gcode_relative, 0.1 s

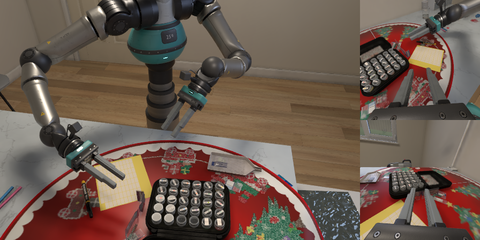R 448 -400 108, 87 42 -26, 44 -90 2, 24. L 384 -192 138, 11 -76 -64, -99 -16 2, 34. Camera 969 -541 694, -66 44 -61, 55 83 -1

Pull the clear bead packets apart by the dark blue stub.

T1 G91 G1 X-3.2 Y-0.3 Z-10.3 A-1.4 B1.6 C3.5 S23.6
T2 G91 G1 X-0.5 Y-5.1 Z-2.2 A0.7 B0.1 C0.2 S34.1
